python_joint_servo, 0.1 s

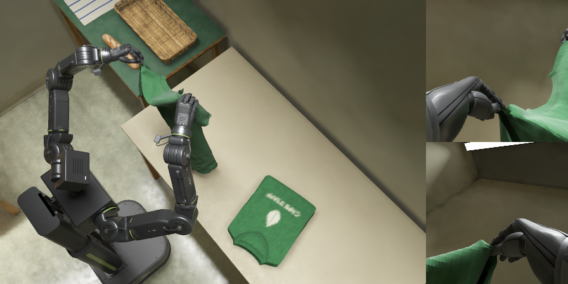R joints 117 38 -48 78 82 -50 17, 533 -135 752, 69 58 -43, 35 24 90, 0, tips 11 38 105, 19 44 106, 3 43 107, -11 38 103, -23 40 92. L joints 118 50 -61 92 86 -59 49, 528 156 640, 48 -61 -63, -77 6 -64, 0, tips 11 -42 102, 18 -39 104, 2 -42 108, -10 -39 102, -23 -40 92. Torso joints 690. Base. Camera 181 -775 2030, 23 33 -92, 77 -64 -4
right.servo_j([2.050, 0.655, -0.846, 1.353, 1.431, -0.878, 0.292])
right.gripper.move(0.000)
right.move_thumb(0.011, 0.038, 0.105)
right.move_index(0.019, 0.044, 0.106)
right.move_middle(0.003, 0.043, 0.107)
right.move_ring(-0.011, 0.038, 0.103)
right.move_little(-0.023, 0.040, 0.092)
left.servo_j([2.063, 0.874, -1.068, 1.614, 1.493, -1.038, 0.849])
left.gripper.move(0.000)
left.move_thumb(0.011, -0.042, 0.102)
left.move_index(0.018, -0.039, 0.104)
left.move_middle(0.002, -0.042, 0.108)
left.move_ring(-0.010, -0.039, 0.102)
left.move_little(-0.023, -0.040, 0.092)
torso.move(0.690)
base.move(0.000, 0.000, 0.000)

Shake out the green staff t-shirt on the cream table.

right.servo_j([2.067, 0.683, -0.876, 1.381, 1.362, -0.907, 0.349])
right.move_thumb(0.021, 0.083, 0.072)
right.move_index(0.014, 0.015, 0.090)
right.move_middle(0.005, 0.027, 0.097)
right.move_ring(-0.010, 0.039, 0.103)
right.move_little(-0.023, 0.041, 0.092)
left.servo_j([2.109, 0.845, -1.075, 1.568, 1.427, -1.052, 0.796])
left.move_thumb(0.020, -0.075, 0.075)
left.move_index(0.014, -0.017, 0.091)
left.move_middle(0.005, -0.025, 0.097)
left.move_ring(-0.010, -0.038, 0.102)
left.move_little(-0.023, -0.041, 0.092)
